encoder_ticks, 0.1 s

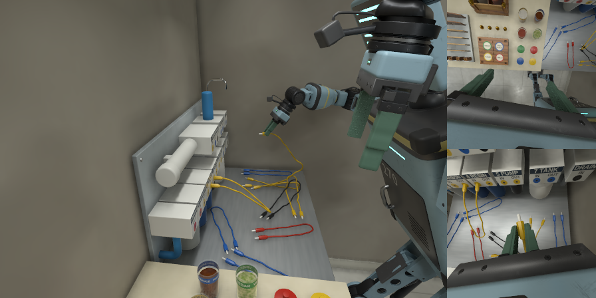R joints 90 93 -58 118 86 -62 15, 476 -451 312, 57 13 -81, 22 -97 0, 14. L joints 19 128 43 104 -45 102 -151, 355 331 561, 13 -2 -99, -17 -99 0, 110. Torso joints 435. Base. Camera 496 689 693, 15 -91 -38, -99 -15 -3
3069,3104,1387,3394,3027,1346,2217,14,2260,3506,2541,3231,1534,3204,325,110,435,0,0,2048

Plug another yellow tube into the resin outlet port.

3126,3122,1425,3387,3064,1293,2220,0,2260,3506,2542,3231,1534,3204,325,110,435,0,0,2048
